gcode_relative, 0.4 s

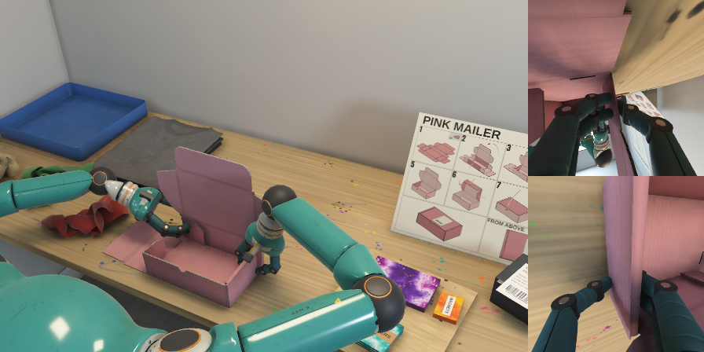R 504 -118 29, 6 34 -94, 1 94 34, 7, tips 0 -13 145, 12 11 145, -12 11 145. L 545 95 48, 21 -88 -44, 96 11 25, 0, tips 0 6 145, 12 -12 146, -12 -10 143. Base. Camera -320 -630 954, 71 41 -57, 47 -88 -4

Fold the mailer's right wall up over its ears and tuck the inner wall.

T1 G91 G1 X0.0 Y0.0 Z0.0 A0.0 B0.0 C0.0 S0.0
T2 G91 G1 X-0.4 Y1.3 Z3.6 A0.8 B4.0 C-1.8 S0.5
T2 M100 (thumb) 0.0 28.0 17.8
T2 M100 (index) 0.0 -25.3 10.7
T2 M100 (middle) 0.0 -12.0 4.2
